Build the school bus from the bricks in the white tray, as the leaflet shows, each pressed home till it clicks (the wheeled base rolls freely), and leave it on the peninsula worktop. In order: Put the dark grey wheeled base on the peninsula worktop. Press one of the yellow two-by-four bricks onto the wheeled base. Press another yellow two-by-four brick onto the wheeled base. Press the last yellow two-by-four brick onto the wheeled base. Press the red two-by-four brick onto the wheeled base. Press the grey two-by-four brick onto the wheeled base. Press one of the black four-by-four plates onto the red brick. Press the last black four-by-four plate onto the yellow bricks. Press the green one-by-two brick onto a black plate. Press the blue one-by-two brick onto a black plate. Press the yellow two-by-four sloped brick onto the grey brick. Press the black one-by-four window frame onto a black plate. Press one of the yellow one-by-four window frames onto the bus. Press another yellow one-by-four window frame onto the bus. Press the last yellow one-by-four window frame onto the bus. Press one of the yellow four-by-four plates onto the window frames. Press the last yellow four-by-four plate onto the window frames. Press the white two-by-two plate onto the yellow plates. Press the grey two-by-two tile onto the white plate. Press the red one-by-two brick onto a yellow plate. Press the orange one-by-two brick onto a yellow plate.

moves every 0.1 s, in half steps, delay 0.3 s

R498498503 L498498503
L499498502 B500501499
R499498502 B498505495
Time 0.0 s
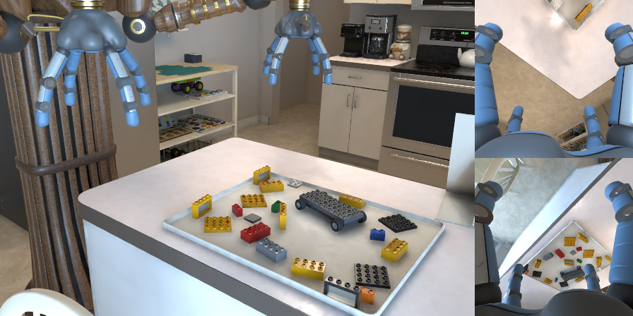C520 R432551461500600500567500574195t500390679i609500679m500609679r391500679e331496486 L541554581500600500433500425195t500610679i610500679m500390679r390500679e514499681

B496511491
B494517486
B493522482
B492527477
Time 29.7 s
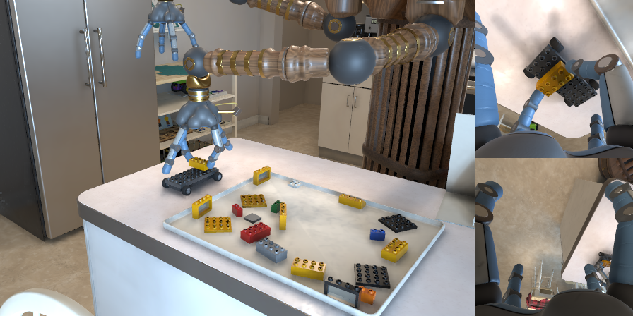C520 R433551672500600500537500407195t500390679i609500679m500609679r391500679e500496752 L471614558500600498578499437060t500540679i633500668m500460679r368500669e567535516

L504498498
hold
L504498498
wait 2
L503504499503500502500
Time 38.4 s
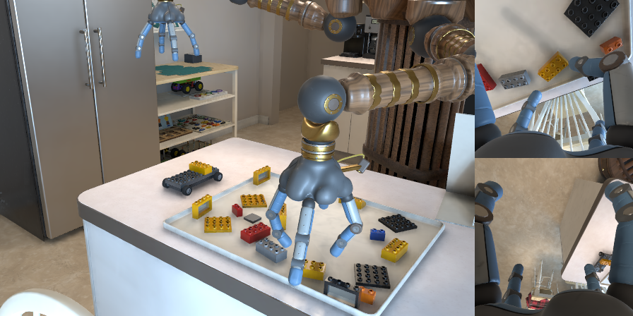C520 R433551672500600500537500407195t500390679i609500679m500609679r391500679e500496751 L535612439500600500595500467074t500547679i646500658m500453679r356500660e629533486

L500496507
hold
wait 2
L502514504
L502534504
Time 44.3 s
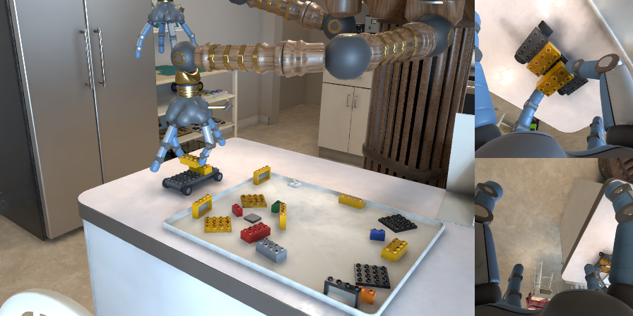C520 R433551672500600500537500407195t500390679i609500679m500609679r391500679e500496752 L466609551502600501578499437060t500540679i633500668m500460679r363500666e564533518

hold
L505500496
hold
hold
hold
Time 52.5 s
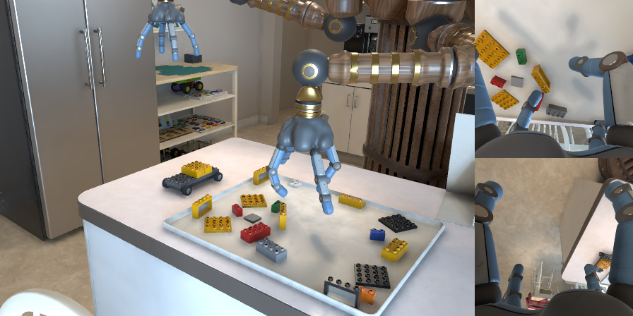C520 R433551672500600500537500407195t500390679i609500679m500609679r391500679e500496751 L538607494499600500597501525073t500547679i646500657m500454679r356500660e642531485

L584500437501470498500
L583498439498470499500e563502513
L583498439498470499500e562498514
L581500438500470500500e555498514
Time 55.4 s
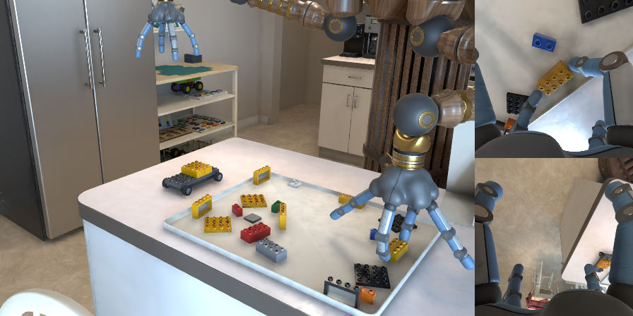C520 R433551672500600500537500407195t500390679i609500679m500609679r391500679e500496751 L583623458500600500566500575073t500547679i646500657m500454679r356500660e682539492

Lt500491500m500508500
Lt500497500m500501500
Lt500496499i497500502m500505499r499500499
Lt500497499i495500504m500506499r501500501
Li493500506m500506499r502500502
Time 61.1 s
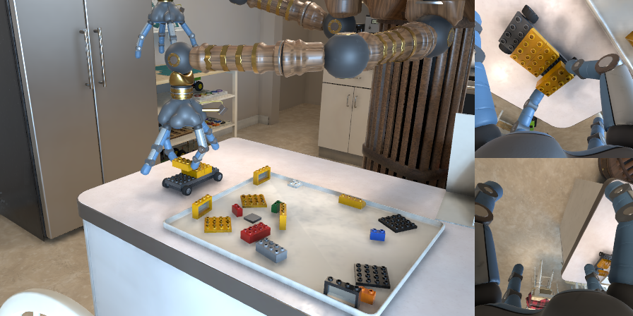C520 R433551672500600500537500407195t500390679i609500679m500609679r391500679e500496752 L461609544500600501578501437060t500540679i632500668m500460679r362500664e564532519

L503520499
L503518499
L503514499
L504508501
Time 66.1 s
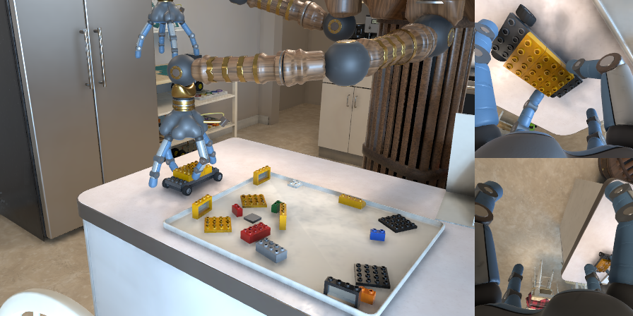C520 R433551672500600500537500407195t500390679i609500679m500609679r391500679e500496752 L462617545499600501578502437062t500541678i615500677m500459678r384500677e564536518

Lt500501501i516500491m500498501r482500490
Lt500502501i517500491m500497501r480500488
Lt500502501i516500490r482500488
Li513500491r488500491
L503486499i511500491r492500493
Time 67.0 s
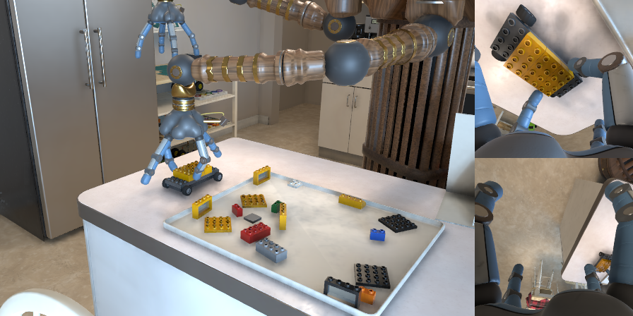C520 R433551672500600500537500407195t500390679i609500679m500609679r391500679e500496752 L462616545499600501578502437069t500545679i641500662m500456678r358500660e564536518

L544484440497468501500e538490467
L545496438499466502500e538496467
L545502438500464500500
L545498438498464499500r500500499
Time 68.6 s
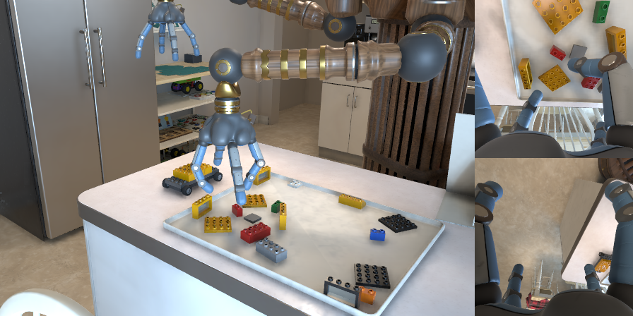C520 R433551672500600500537500407195t500390679i609500679m500609679r391500679e500497751 L494608497501600492597501526070t500545679i646500657m500456678r354500657e598529495

L544500440497466498500e516500494
L537508450497472498500e509508497
L525516466498480499500e503514499
L514520483498490499500e496514502
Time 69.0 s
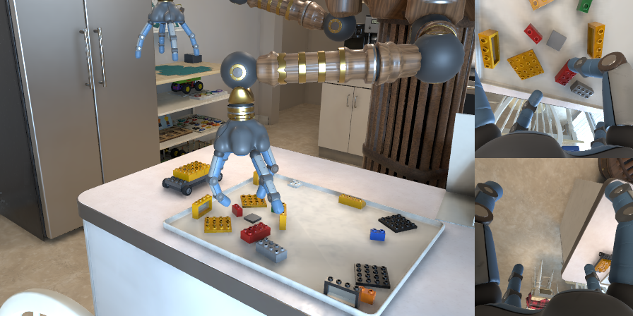C520 R433551672500600500537500407195t500390679i609500679m500609679r391500679e500496752 L503608485504600492588500548070t500545679i646500657m500456678r354500657e605529492

hold
L502498501
L502496504500500500500
hold
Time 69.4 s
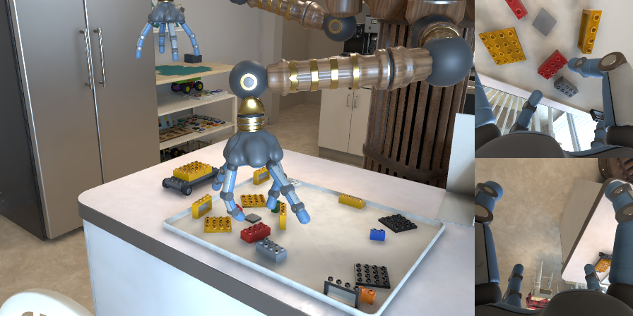C520 R433551672500600500537500407195t500390679i609500679m500609679r391500679e500496751 L509611475507599492577500564070t500545679i646500657m500456678r354500657e609531490

L503508502
L502526501
L502538501
L501540503
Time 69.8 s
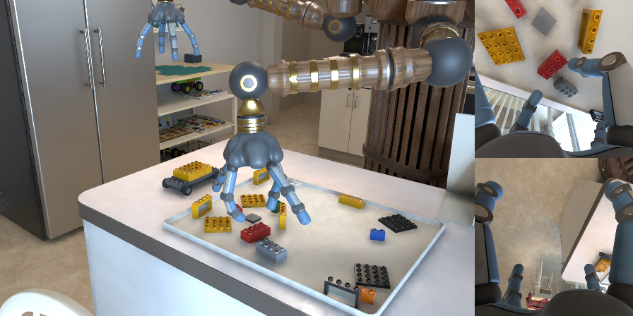C520 R433551672500600500537500407195t500390679i609500679m500609679r391500679e500496751 L510611475507599491577500564070t500545679i646500657m500456678r354500657e609531490

L502534501
L503528502e490514505
L503518502
hold
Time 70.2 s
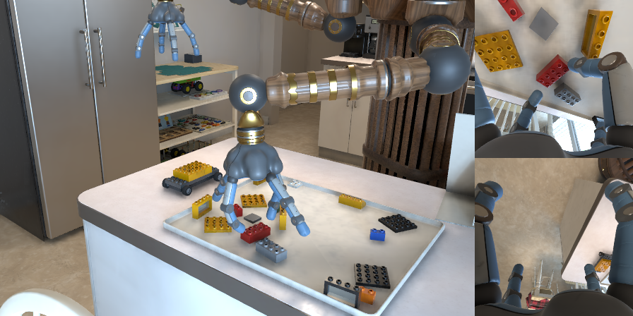C520 R433551672500600500537500407195t500390679i609500679m500609679r391500679e500496751 L509619475507599491577500564070t500545679i646500657m500456678r354500657e608536491

hold
Lt500497500m500502500
Lt500495500m500507500
Lt500495500m500509500
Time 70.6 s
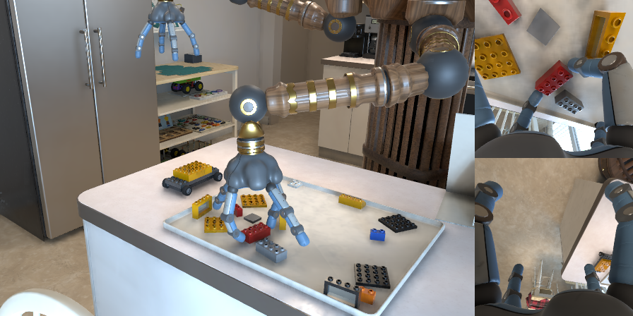C520 R433551672500600500537500407195t500390679i609500679m500609679r391500679e500496751 L510623475507599491577500564070t500545679i646500657m500456678r354500657e608537491

Lt500495500m500504500
Lt500498499m500501499
Lt500497498i498500503m500503498r505500504
Li496500504m500504498r507500506
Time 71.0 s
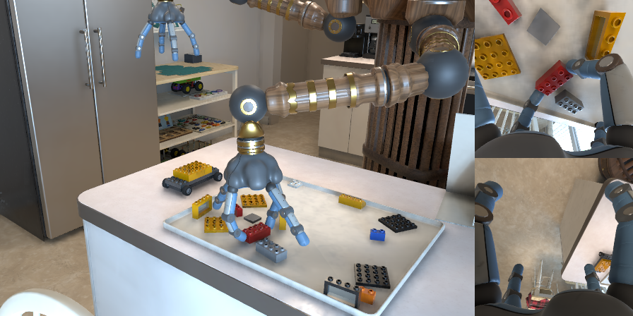C520 R433551672500600500537500407195t500390679i609500679m500609679r391500679e500496751 L510623475507599491577500564061t500541679i646500657m500460679r354500657e608537491

Lt500496499i493500506m500506498r508500506
Li492500506m500505499r507500506
Li492500506r507500505
Li493500505
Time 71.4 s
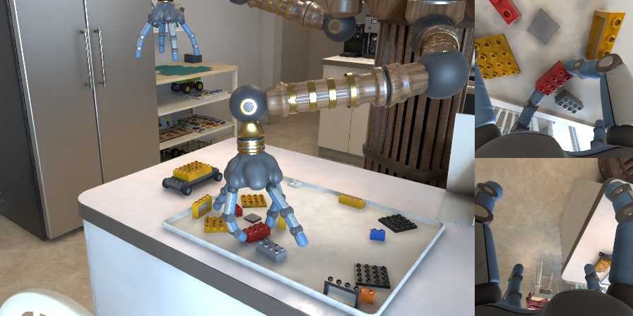C520 R433551672500600500537500407195t500390679i609500679m500609679r391500679e500496751 L510623475507599491577500564060t500540678i644500659m500460678r358500661e608537491

hold
Lt500497499r502500501
L501498503
L499498504
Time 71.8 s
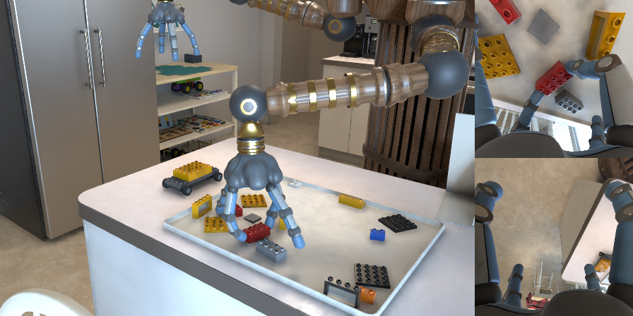C520 R433551672500600500537500407195t500390679i609500679m500609679r391500679e500496751 L510623475507599491577500564060t500539679i634500667m500460679r367500667e608537491

hold
hold
hold
L502480501
L502458501
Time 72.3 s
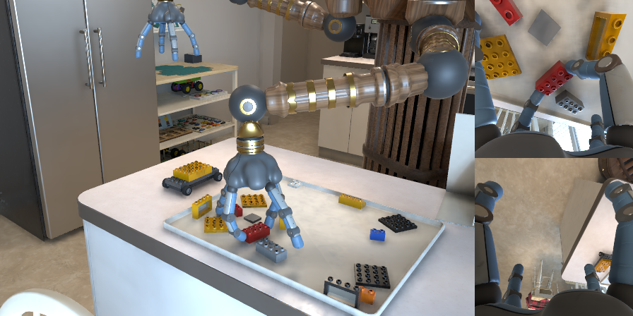C520 R433551672500600500537500407195t500390679i609500679m500609679r391500679e500496751 L509623475507599491577500564060t500539679i632500668m499460679r369500668e608537491

L502430504
L501416510500502500500e490456501
L490430534500514500500e486458503
L480458561500526500500
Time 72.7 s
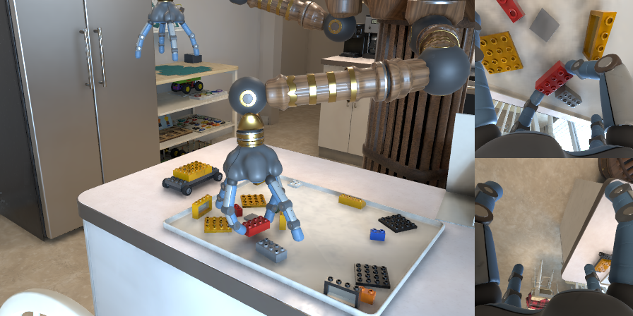C520 R433551672500600500537500407195t500390679i609500679m500609679r391500679e500496751 L509617475507599491577500564060t500539679i632500668m500460679r369500668e608535491

L474482576500534500500
L471492581500536500500
L473500582500536500500e464500512
L474500581500534500500e460498514
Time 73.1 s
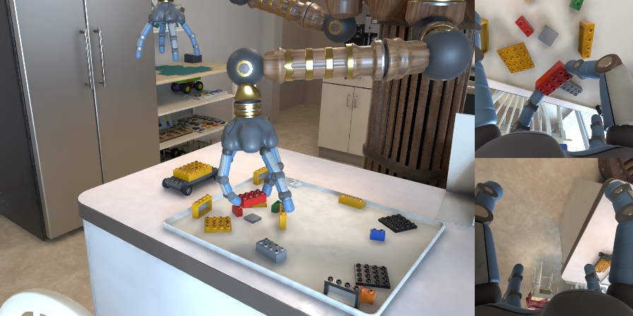C520 R433551672500600500537500407195t500390679i609500679m500609679r391500679e500497751 L506605484506599490585501553060t500539679i632500668m500460679r369500668e608528491

L474500581500534500500e459502516
L474502581500534500500e460504517
L474500581500536500500e457504518
L475498579500536500500e456506519
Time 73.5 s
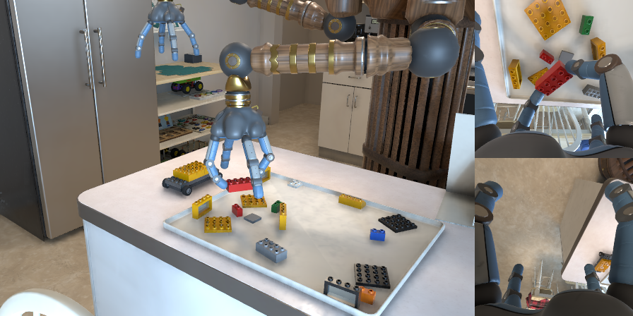C520 R433551672500600500537500407195t500390679i609500679m500609679r391500679e500496751 L500605502503599488596501528060t500539679i632500668m500460679r369500668e602527493

L474498581502534501500e455506521
L472500580502534501500e453502524
L473500578500536500500
L475500579500536500500
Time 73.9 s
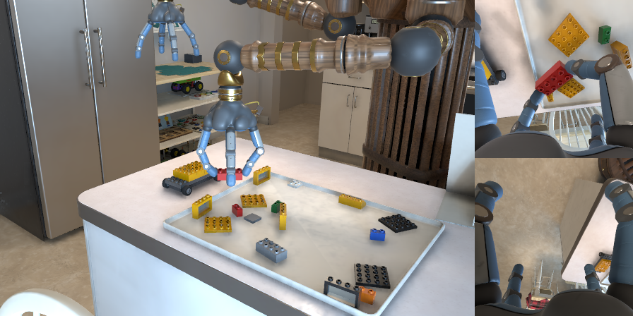C520 R433551672500600500537500407195t500390679i609500679m500609679r391500679e500496751 L493605519500599487600500501060t500539679i632500668m500460679r369500668e594527496

L475500579502534501500
L475500579501534503500e453502529
L475500579499534502500e450498532
L475498579500534500500i499500501m501506498e451502535
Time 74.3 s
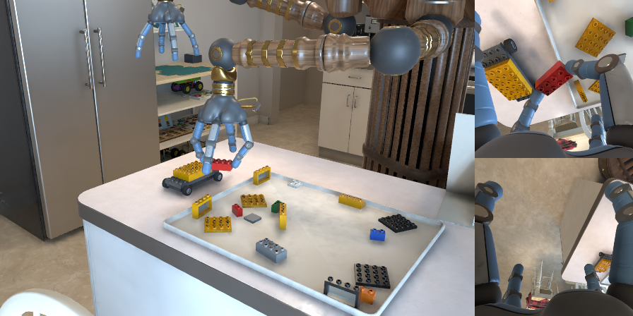C520 R433551672500600500537500407195t500390679i609500679m500609679r391500679e500496751 L487606537496599488596500474060t500539679i632500668m500460679r369500668e585527501

L475500575502534501500e454506534
L477504568501530503500
L486514548499522502500
L491520528500514500500
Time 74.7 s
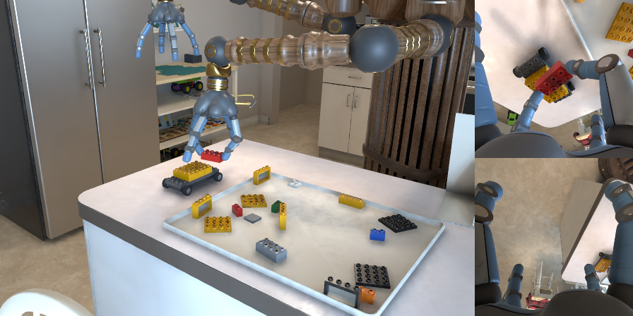C520 R433551672500600500537500407195t500390679i609500679m500609679r391500679e500496752 L481606553494599489588500452060t500539679i632500668m500460679r369500668e576527508

L498514511
hold
hold
hold
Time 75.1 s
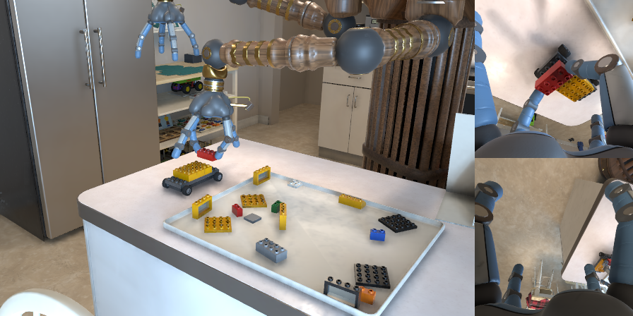C520 R433551672500600500537500407195t500390679i609500679m500609679r391500679e500496751 L477609564492599490577500437060t500539679i632500669m500460679r369500668e570529513

hold
hold
Lm499506498
hold
L504498498
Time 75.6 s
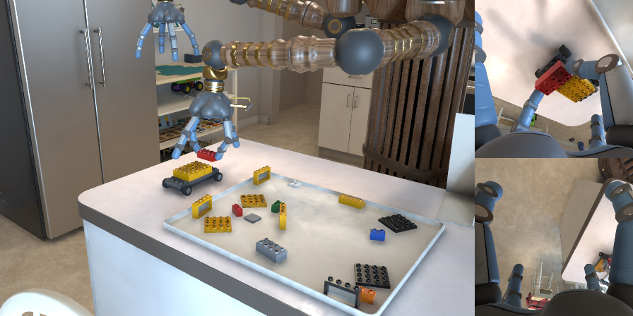C520 R433551672500600500537500407195t500390679i609500679m500609679r391500679e500496752 L477609564491599490578501437060t500539679i632500669m500460679r369500668e570529513

hold
hold
hold
L501508498501500498500
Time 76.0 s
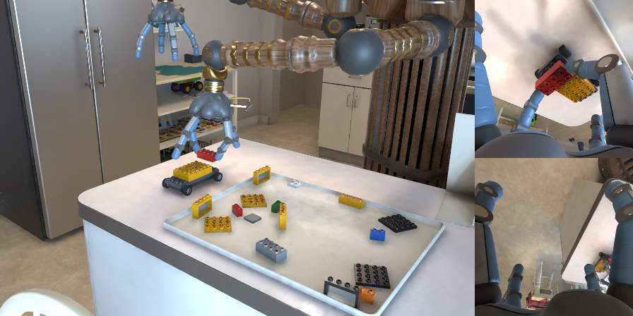C520 R433551672500600500537500407195t500390679i609500679m500609679r391500679e500496752 L477609564491599490578501437060t500539679i632500669m500460679r369500668e570529513

L499516497
L501518498503500499500
L504516498
L504514498
L501510498
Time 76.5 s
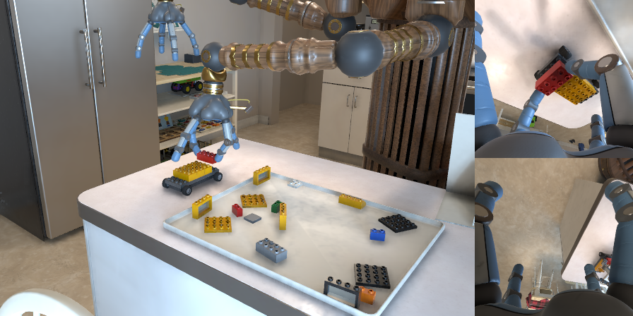C520 R433551672500600500537500407195t500390679i609500679m500609679r391500679e500496752 L477611564492599491578500437060t500539679i632500669m500460679r369500668e569531513

L501506498
hold
L502500497
L502500497
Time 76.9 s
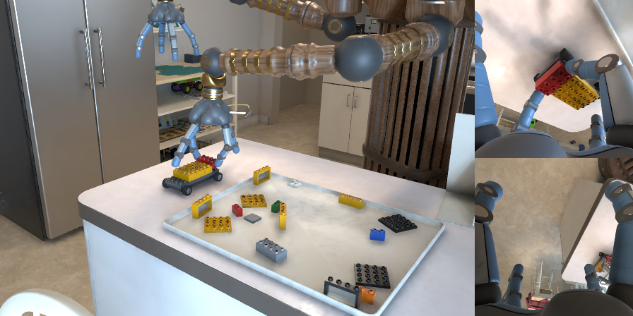C520 R433551672500600500537500407195t500390679i609500679m500609679r391500679e500496752 L477615564492599492578501437060t500539679i632500669m500460679r369500668e570533513

L503500499
L503500499
L503500499
L503502499
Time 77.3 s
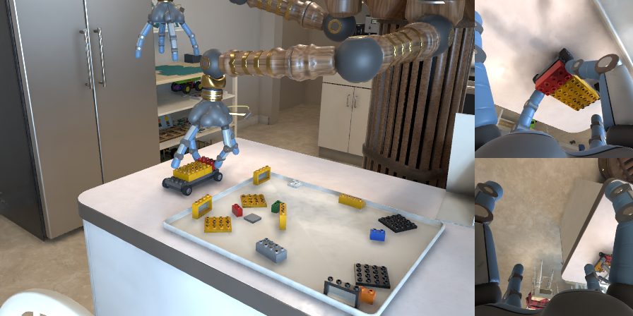C520 R433551672500600500537500407195t500390679i609500679m500609679r391500679e500496752 L476615563492599492578501437060t500539679i632500669m500460679r369500668e570534513

hold
hold
hold
hold
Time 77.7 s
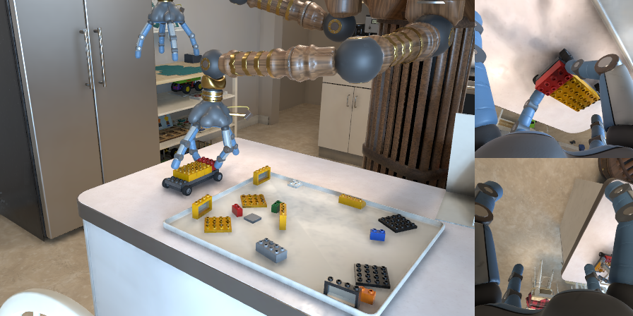C520 R433551672500600500537500407195t500390679i609500679m500609679r391500679e500496752 L476616563492599492578501437060t500539679i632500669m499460679r369500668e570534513

hold
L503500499495500504500e495492504
L503500502490500508500
L505498503489500510500
L505500503492500509500
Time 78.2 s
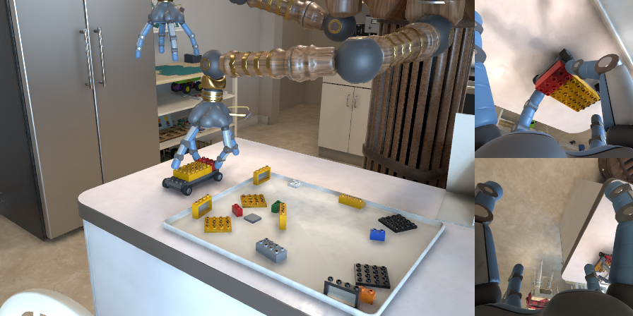C520 R433551672500600500537500407195t500390679i609500679m500609679r391500679e500496752 L476616563492599492578501437060t500539679i632500669m499460679r369500668e570534513

hold
L503498499499500502500
hold
hold
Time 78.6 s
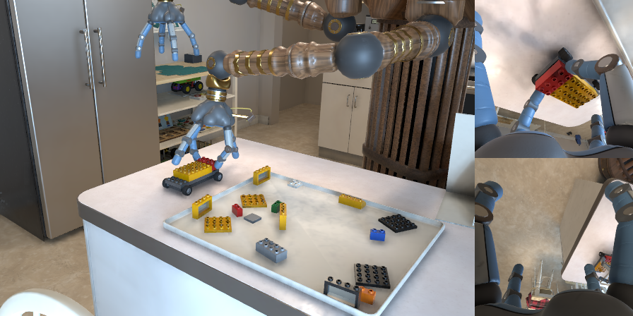C520 R433551672500600500537500407195t500390679i609500679m500609679r391500679e500496752 L477616564486598484578501437060t500540679i632500669m499460678r369500668e570531513

hold
Lt500494498i501500499m501509497r499500500
Lt500485494m501523490
Lt500474488i497500502m501536481r503500502
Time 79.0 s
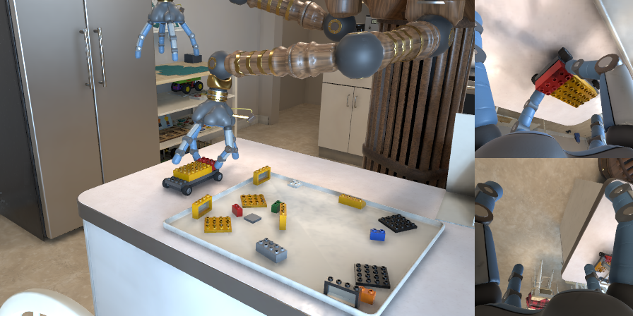C520 R433551672500600500537500407195t500390679i609500679m500609679r391500679e500496751 L477616564486598484578501437060t500540679i632500669m499460678r369500668e570531513

Lt500469484i493500504m501543475r507500504
L503500499i492500505r508500505
L503506499i492500505r508500505
L503512499i492500504r508500504
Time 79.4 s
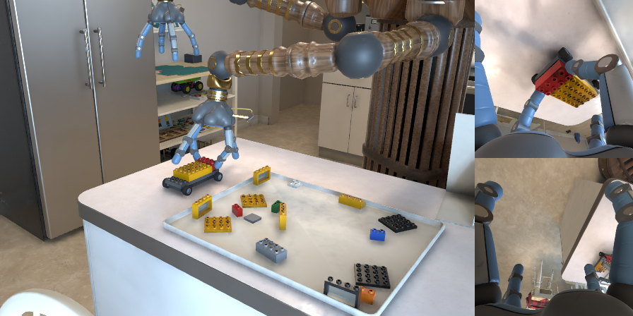C520 R433551672500600500537500407195t500390679i609500679m500609679r391500679e500496752 L477616564486598484578501437058t500539679i632500668m500462678r367500668e570531513

L503518499t500471485i495500503
L503524499i496500501r504500502
L503530499t500470484i497500501m501542476r504500502
L501532498
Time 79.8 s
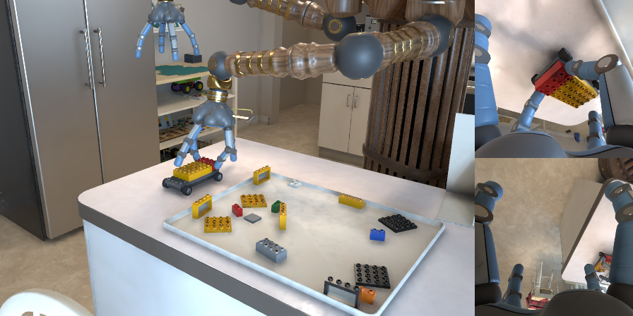C520 R433551672500600500537500407195t500390679i609500679m500609679r391500679e500496752 L477616564485598484578501437056t500538678i621500675m500462678r378500674e570532513

L504528498
L504526498
L504516498
L504504498
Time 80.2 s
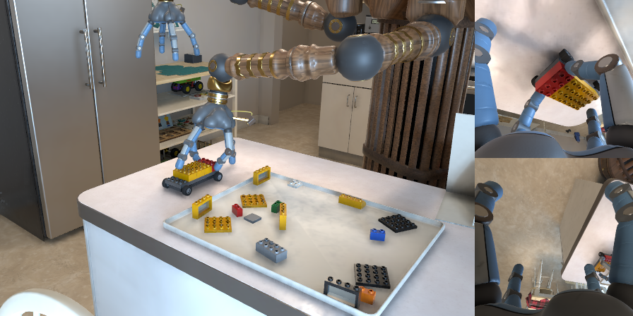C520 R433551672500600500537500407195t500390679i609500679m500609679r391500679e500496751 L476618563485597483578501437056t500538678i617500676m499463677r384500677e569533513

L504498498e495496504
L504494501
L506492502t500470485i499500501m501541477
L504494501
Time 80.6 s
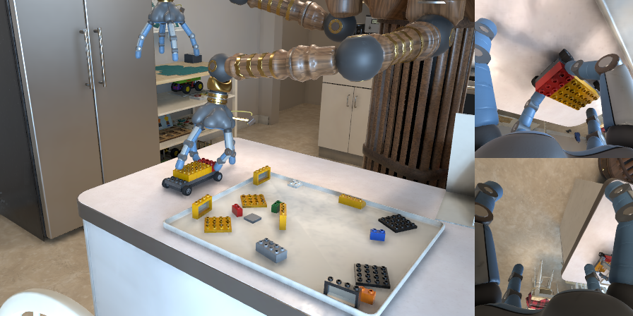C520 R433551672500600500537500407195t500390679i609500679m500609679r391500679e500496751 L476618563485598484577501437056t500538678i617500676m499462677r384500677e570533513

hold
hold
hold
hold
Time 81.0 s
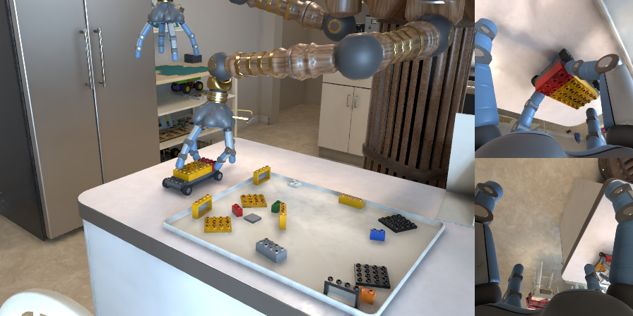C520 R433551672500600500537500407195t500390679i609500679m500609679r391500679e500496752 L477617563485598484578501437057t500538678i616500677m499462677r384500677e570532513

L503498499498500499500
hold
hold
hold
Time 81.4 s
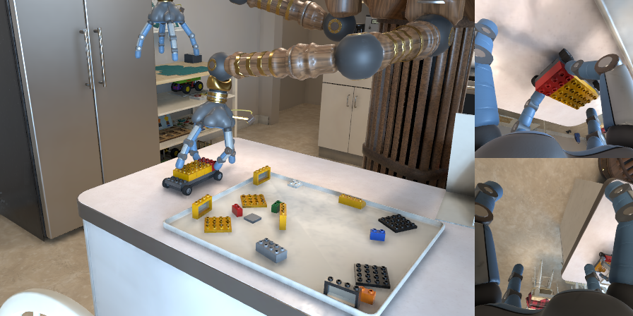C520 R433551672500600500537500407195t500390679i609500679m500609679r391500679e500496752 L476617563486598484578501437057t500538678i616500677m499462677r384500677e570532513

hold
Lt500480491m500529487
Lt500495498m500507498
Lt500501500m500499500
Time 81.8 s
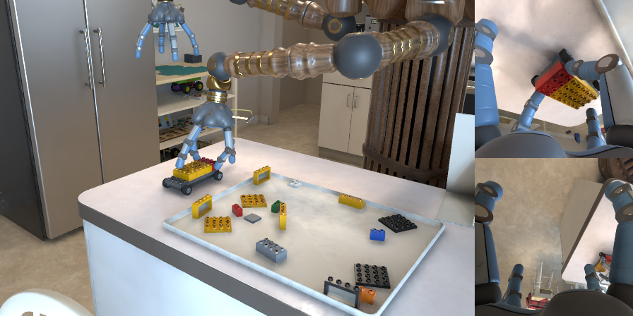C520 R433551672500600500537500407195t500390679i609500679m500609679r391500679e500496752 L476617564486598483578500437057t500538678i616500677m499462677r384500677e569532513

Lt500501500
Lt500501499m500499499
Lt500502499m500499499
Lt500502500m500498500
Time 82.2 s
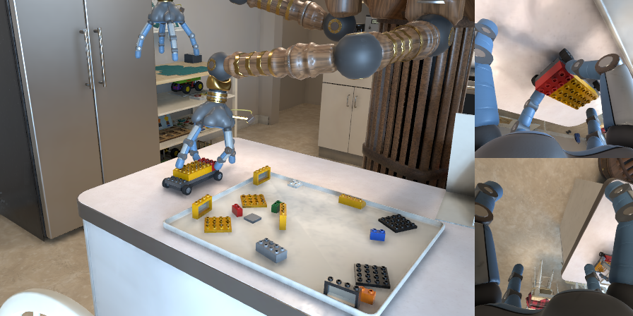C520 R433551672500600500537500407195t500390679i609500679m500609679r391500679e500496752 L476617563486598483578500437060t500540678i616500677m499461678r384500677e569532513

hold
Li505500497m500498500r494500497
Lt500501500i517500491m500498500r483500491
Lt500502501i520500488m500498501r483500490
Li519500487m500498501r484500489
